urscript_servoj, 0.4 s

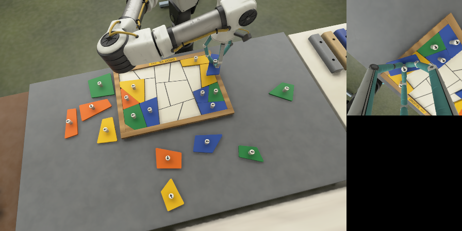R joints 101 51 -77 119 -82 102 -16, 429 -148 73, 1 1 -100, -9 -100 -1, 10, tips 0 -11 199, 9 5 199, -11 6 199. Torso joints 231. Base. Camera 743 -565 700, -33 20 -92, 58 81 -4
servoj([1.7692, 0.8953, -1.3459, 2.0813, -1.4269, 1.7728, -0.2792])
rq_move(241)
set_thumb([0.000, -0.011, 0.199])
set_index([0.009, 0.005, 0.199])
set_middle([-0.011, 0.006, 0.199])
set_torso([0.231])
set_base([0.000, 0.000, 0.0000])

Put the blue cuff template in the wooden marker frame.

servoj([1.7199, 1.2960, -1.2688, 2.1969, -1.4018, 1.8080, -0.7200])
rq_move(255)
set_thumb([0.000, -0.006, 0.198])
set_index([0.003, 0.001, 0.197])
set_middle([-0.004, 0.002, 0.196])
